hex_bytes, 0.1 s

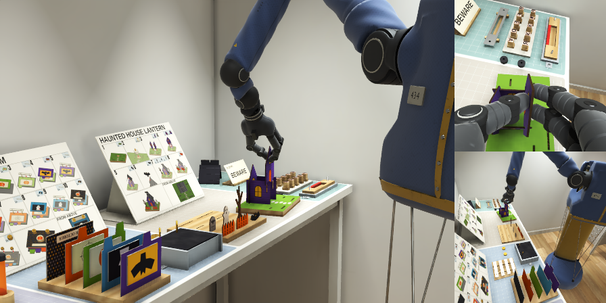R 137 383 2226, 30 78 55, 92 -8 -38, 0, tips 0 -11 176, 15 10 178, -15 9 178. Base. Camera 551, 0 17 99, 100 0 0

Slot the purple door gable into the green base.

7D17F7839800800800FFF800800800800800800800800800800800800
